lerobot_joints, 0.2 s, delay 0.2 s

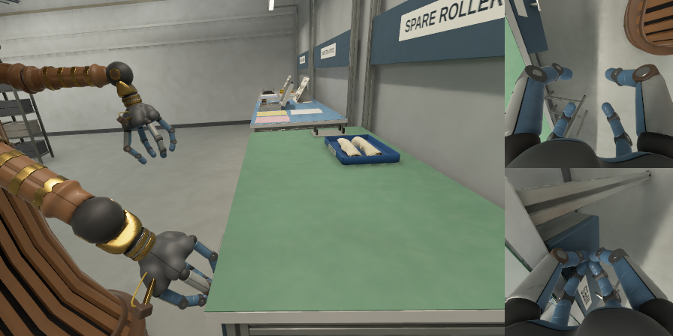R joints -14 11 18 42 38 -19 -171, 671 -165 741, 60 21 -77, -60 75 -27, 9, tips 0 -14 179, 15 0 179, 0 14 179, -14 0 179. L joints 11 -27 -3 116 1 -74 36, 399 266 938, 26 0 -97, -69 -70 -18, 90, tips 0 55 179, 54 0 179, 0 -55 179, -55 0 179. Torso joints 701. Base. Camera 819 -610 1186, -9 93 -34, 100 7 -7
{"right_j1.pos": -14.1, "right_j2.pos": 10.5, "right_j3.pos": 17.5, "right_j4.pos": 42.0, "right_j5.pos": 38.5, "right_j6.pos": -18.8, "right_j7.pos": -171.1, "right_grip.pos": 5, "right_thumb_x.pos": 0.0, "right_thumb_y.pos": -14.1, "right_thumb_z.pos": 178.6, "right_index_x.pos": 14.5, "right_index_y.pos": 0.1, "right_index_z.pos": 178.8, "right_middle_x.pos": 0.2, "right_middle_y.pos": 14.4, "right_middle_z.pos": 179.2, "right_ring_x.pos": -14.2, "right_ring_y.pos": -0.4, "right_ring_z.pos": 178.8, "left_j1.pos": 11.1, "left_j2.pos": -27.0, "left_j3.pos": -2.9, "left_j4.pos": 115.8, "left_j5.pos": 1.1, "left_j6.pos": -74.0, "left_j7.pos": 35.5, "left_grip.pos": 46, "left_thumb_x.pos": 0.0, "left_thumb_y.pos": 54.6, "left_thumb_z.pos": 179.1, "left_index_x.pos": 54.4, "left_index_y.pos": -0.1, "left_index_z.pos": 178.9, "left_middle_x.pos": 0.1, "left_middle_y.pos": -54.5, "left_middle_z.pos": 179.2, "left_ring_x.pos": -54.5, "left_ring_y.pos": -0.3, "left_ring_z.pos": 179.2, "t1.pos": 700.6, "forward.pos": 0.0, "left.pos": 0.0, "turn_left.pos": 0.0}

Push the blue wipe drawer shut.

{"right_j1.pos": -14.3, "right_j2.pos": 9.3, "right_j3.pos": 17.2, "right_j4.pos": 43.8, "right_j5.pos": 38.9, "right_j6.pos": -19.2, "right_j7.pos": -171.3, "right_grip.pos": 10, "right_thumb_x.pos": 0.0, "right_thumb_y.pos": -24.5, "right_thumb_z.pos": 182.1, "right_index_x.pos": 16.5, "right_index_y.pos": 0.1, "right_index_z.pos": 178.8, "right_middle_x.pos": 0.2, "right_middle_y.pos": 16.4, "right_middle_z.pos": 179.1, "right_ring_x.pos": -17.5, "right_ring_y.pos": -0.5, "right_ring_z.pos": 179.2, "left_j1.pos": 11.1, "left_j2.pos": -27.1, "left_j3.pos": -2.9, "left_j4.pos": 115.8, "left_j5.pos": 1.1, "left_j6.pos": -74.0, "left_j7.pos": 35.5, "left_grip.pos": 46, "left_thumb_x.pos": 0.0, "left_thumb_y.pos": 54.7, "left_thumb_z.pos": 179.1, "left_index_x.pos": 55.2, "left_index_y.pos": -0.1, "left_index_z.pos": 178.9, "left_middle_x.pos": 0.1, "left_middle_y.pos": -54.3, "left_middle_z.pos": 179.1, "left_ring_x.pos": -54.7, "left_ring_y.pos": -0.3, "left_ring_z.pos": 179.1, "t1.pos": 700.6, "forward.pos": -0.3, "left.pos": -0.1, "turn_left.pos": 0.0}
